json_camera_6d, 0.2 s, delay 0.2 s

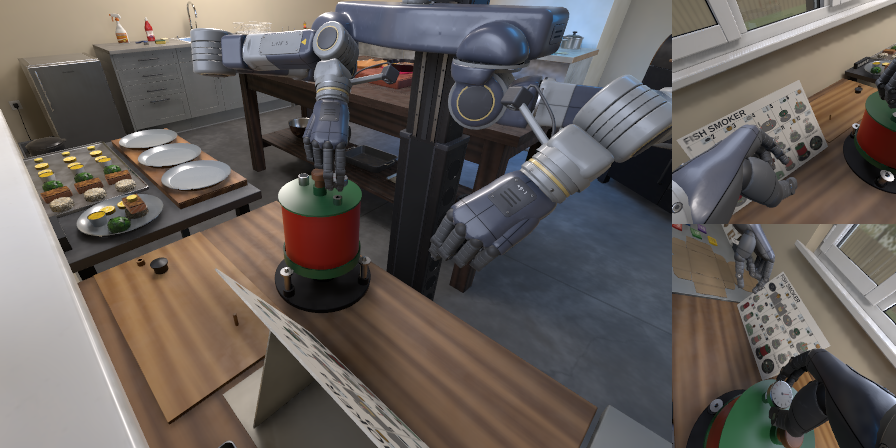R 1 -86 657, 0 83 56, -13 56 -82, 32, tips 15 22 124, 24 70 125, 6 69 125, -10 42 56, -22 41 51. L 157 34 485, -19 59 79, 86 -29 42, 10, tips 15 -29 125, 16 -65 126, 6 -43 74, -10 -40 66, -22 -39 60. Base. Camera 582, 0 -83 -56
{"right": {"position": [0.001, -0.086, 0.657], "rotation": [0.991, 0.070, -0.112, -0.132, 0.556, -0.821], "gripper": 0.032, "thumb": [0.015, 0.022, 0.124], "index": [0.024, 0.070, 0.125], "middle": [0.006, 0.069, 0.125], "ring": [-0.010, 0.042, 0.056], "little": [-0.022, 0.041, 0.051]}, "left": {"position": [0.157, 0.034, 0.485], "rotation": [-0.475, -0.755, 0.452, 0.860, -0.289, 0.421], "gripper": 0.010, "thumb": [0.015, -0.029, 0.125], "index": [0.016, -0.065, 0.126], "middle": [0.006, -0.043, 0.074], "ring": [-0.010, -0.040, 0.066], "little": [-0.022, -0.039, 0.060]}, "base": [0.000, 0.000, 0.000]}

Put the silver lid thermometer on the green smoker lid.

{"right": {"position": [0.002, -0.080, 0.660], "rotation": [0.991, 0.070, -0.112, -0.131, 0.556, -0.821], "gripper": 0.018, "thumb": [0.017, 0.039, 0.120], "index": [0.023, 0.061, 0.124], "middle": [0.006, 0.062, 0.123], "ring": [-0.011, 0.043, 0.056], "little": [-0.021, 0.041, 0.051]}, "left": {"position": [0.157, 0.034, 0.485], "rotation": [-0.475, -0.755, 0.452, 0.860, -0.289, 0.421], "gripper": 0.011, "thumb": [0.015, -0.029, 0.125], "index": [0.015, -0.065, 0.126], "middle": [0.006, -0.043, 0.074], "ring": [-0.010, -0.040, 0.067], "little": [-0.021, -0.039, 0.059]}, "base": [0.000, 0.000, 0.000]}
